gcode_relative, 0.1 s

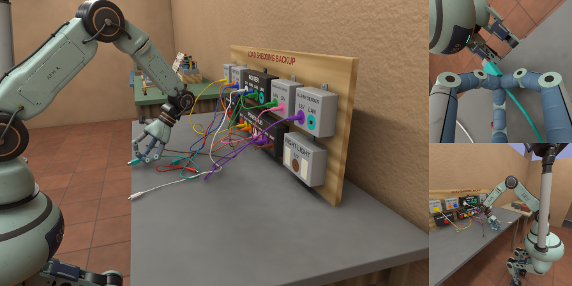R 280 174 23, -64 -17 -75, 72 20 -67, 2, tips 0 -8 131, 8 4 132, -9 3 132. Base. Camera 315 -786 424, 22 91 -35, 97 -25 -4

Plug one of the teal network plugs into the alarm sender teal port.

G91 G1 X0.0 Y0.0 Z-3.9 A0.0 B0.0 C0.0 S0.0
